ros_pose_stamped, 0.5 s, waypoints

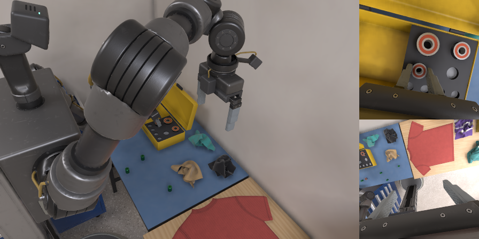R 446 -281 656, 0 0 -100, 0 -100 0, 110. L 593 347 79, 32 0 -95, -1 -100 0, 34. Base. Camera 88 -672 1072, 41 64 -65, 85 -52 3
right_pose: {position: {x: 0.4465, y: -0.2807, z: 0.6557}, orientation: {x: -1.000, y: 0.000, z: 0.000, w: 0.000}}
right_gripper: {position: 0.1100}
left_pose: {position: {x: 0.5933, y: 0.3467, z: 0.0792}, orientation: {x: 0.987, y: -0.003, z: 0.163, w: 0.001}}
left_gripper: {position: 0.0340}
base: {forward: 0.0000, left: 0.0000, turn_left: 0.000}

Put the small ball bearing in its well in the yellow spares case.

right_pose: {position: {x: 0.4464, y: -0.2809, z: 0.6557}, orientation: {x: -1.000, y: 0.000, z: 0.000, w: 0.000}}
left_pose: {position: {x: 0.5934, y: 0.3466, z: 0.0792}, orientation: {x: 0.987, y: -0.003, z: 0.163, w: 0.001}}
left_gripper: {position: 0.0450}
base: {forward: 0.0001, left: 0.0000, turn_left: -0.001}
